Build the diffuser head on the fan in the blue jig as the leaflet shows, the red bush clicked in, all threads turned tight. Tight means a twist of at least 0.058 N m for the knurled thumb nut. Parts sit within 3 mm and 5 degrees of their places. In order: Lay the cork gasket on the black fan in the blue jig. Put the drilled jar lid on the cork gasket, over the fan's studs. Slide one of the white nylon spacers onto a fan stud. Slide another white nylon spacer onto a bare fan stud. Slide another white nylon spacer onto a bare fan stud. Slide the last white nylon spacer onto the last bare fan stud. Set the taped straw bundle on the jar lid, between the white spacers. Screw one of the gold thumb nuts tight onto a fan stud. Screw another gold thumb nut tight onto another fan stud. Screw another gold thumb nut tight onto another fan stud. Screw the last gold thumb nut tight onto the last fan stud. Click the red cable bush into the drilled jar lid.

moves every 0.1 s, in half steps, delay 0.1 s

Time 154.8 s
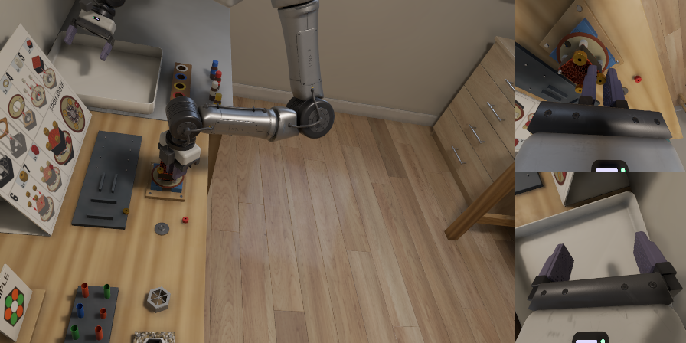C545 R413685519476568431403481515094e476624608 L495698426501600500554500416014e573651448

L499500499500626500500
L499500499500626500500
L497500500500626500500
L497500500500626500500
L497500500501626501500
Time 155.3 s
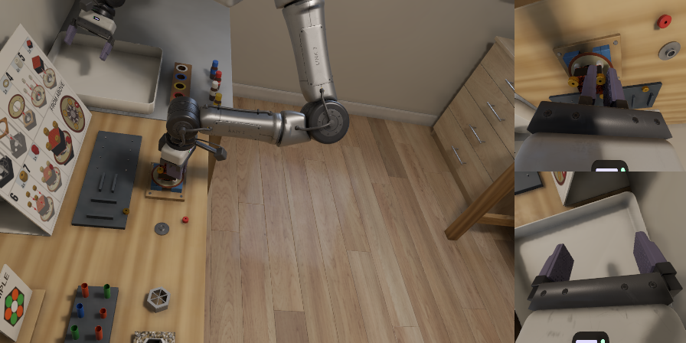C545 R414685519476568431403481515094e476624608 L495698426501600500448500414014e575641433

L497500500501624501500
L497500500500624500500
L497500500500626500500
L497500500501628501500
L499500499501626501500
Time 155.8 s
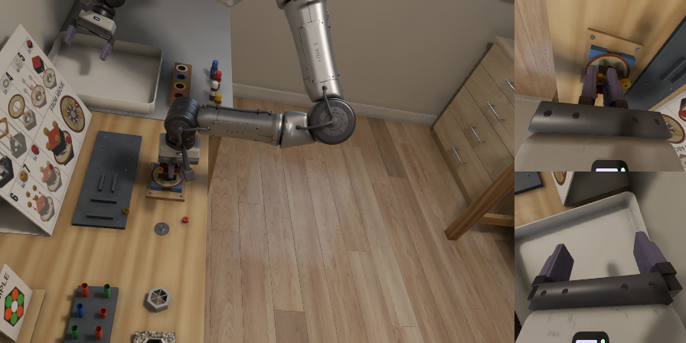C545 R414685519476568431403481515094e476624608 L495698426501600500400501508014e573632422

L500500500500626503510
L500500500499626501507
L500498500500618500500
L499498499500576500500
L500500500500530500500
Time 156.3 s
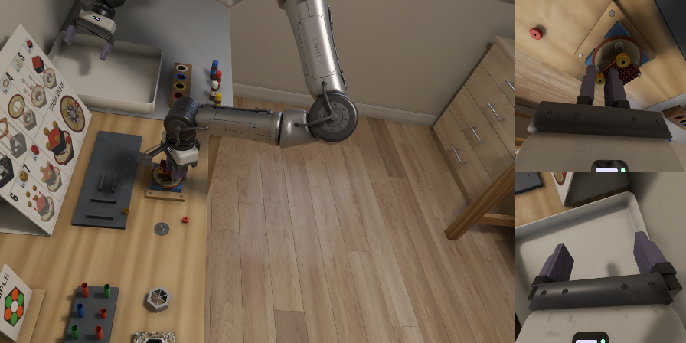C545 R413685519476568431403481515094e476624608 L494698426500600500459500591021e571625415

hold
hold
hold
hold
L500500500500450500500
L500500500500402500500
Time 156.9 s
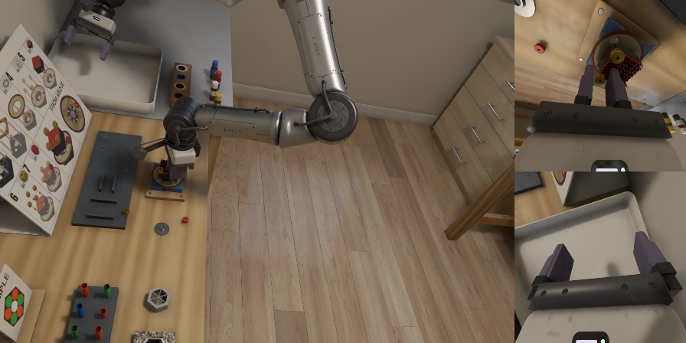C545 R413685519476568431403481515094e476624608 L494698426500600500462500593021e571625416

L499500501500376500500
L499500501500374500500
L500500500500374500500
L501500499500374500500
L500500500500374500500e510536542
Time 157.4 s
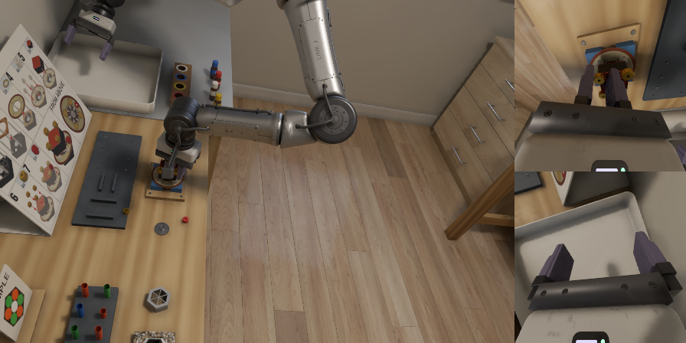C545 R413685519476568431403481515094e476624608 L494698426500600500400500510021e574633424

L500500500500374500500
L500502500500374500500
L500500500500374500500
L500500500500374500500
L499500501500374500500
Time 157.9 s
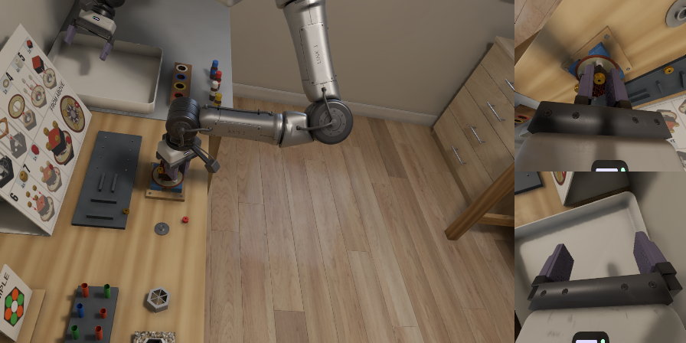C545 R413685519476568431403481515094e476624607 L494698426500600500448500415021e575642435

L500502500499374499500
L500500500499374499500
L500500500500374500500
L500500500500374500500
L500500500500374500500
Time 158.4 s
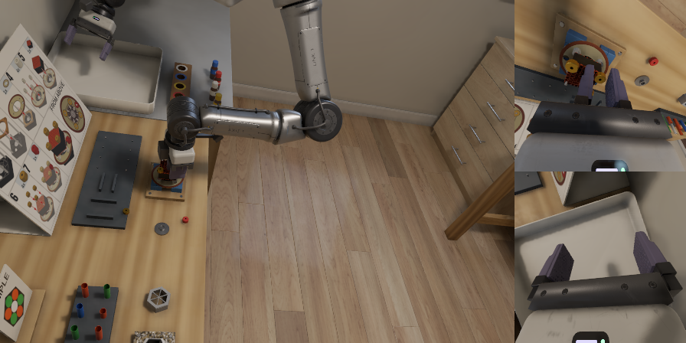C545 R413685519476568431403481515094e476624607 L494698426500600500554500416021e573652450

L499500501500374500500
L499500501500374500500
L500502500500374500500
L500500500499376499500
L500500500499376499500
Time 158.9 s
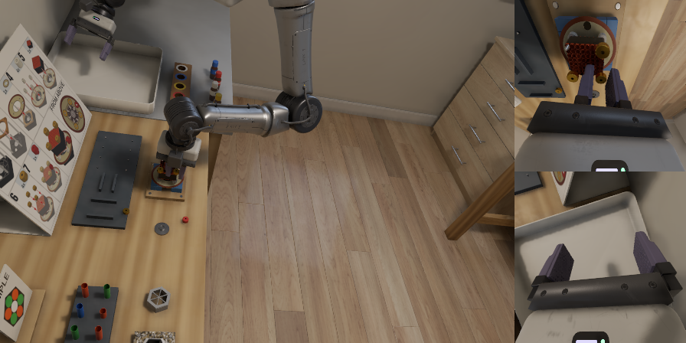C545 R413685519476568431403480515094e476624607 L494698426500600500599500512021e562662470

L499500501500374500500
L500500500500374500500
L499500499500374500500
L499500499499374499496
L497500500499374499500e401500569
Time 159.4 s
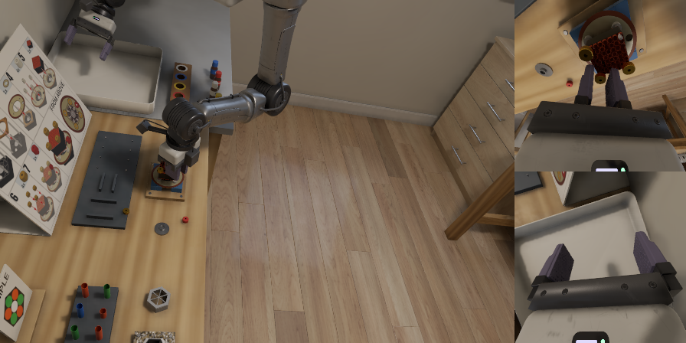C545 R413685519476568431403480515094e476624607 L495698426499600501533499594021e541667492

L497500500499384499496
L499498499499426499500
L499498499499478499496
L500498497499546499500e542506476
L500500497500596500496
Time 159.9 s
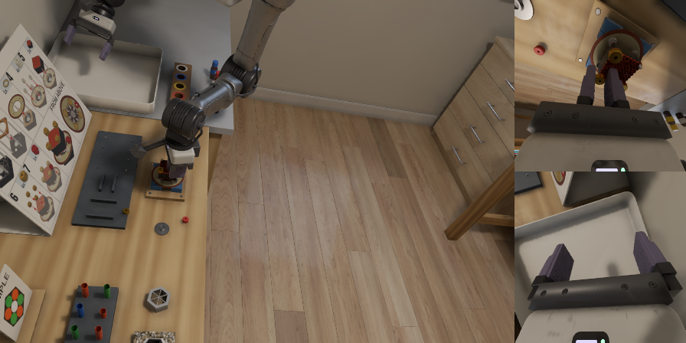C545 R413685519476568431403480515094e476624608 L494698426500600500471500596017e530667498

L501500499500622500500e600504435
L500500500501628501500
L500500500501628501496
L499500499501628501500e587482417
L499500499501628501496
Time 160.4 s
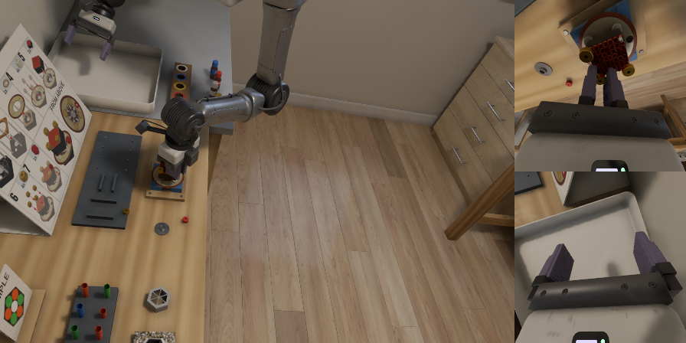C545 R413685519476568431403481515094e476624608 L494698426501600500569499572014e554666480

L499500499500628500505
L499500499499628501500
L499500499500628500500
L499500499500628500500
L499500499500628500500
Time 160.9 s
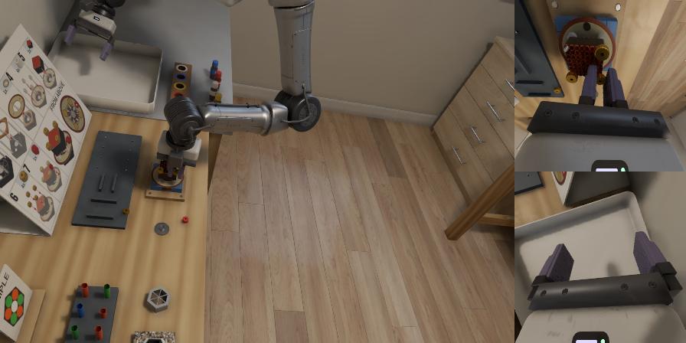C545 R414685519476568431403481515094e476624608 L495698426501600500595499469014e569657459

L499500499501628501500
L497500497500628500500
L499500499500628500500
L497500500500626500500
L497500500500626500500
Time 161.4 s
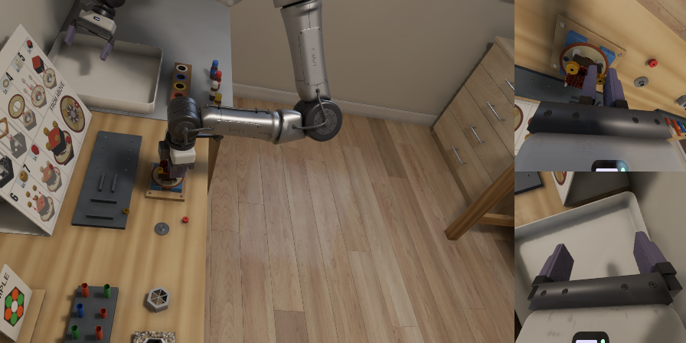C545 R414685519476568431403481515094e476624608 L495698426500600500513500401014e575646441

L497500500500626500500
L497500500500628500500
L497500500500628500500
L497500500501626501500
L497500500501626501500
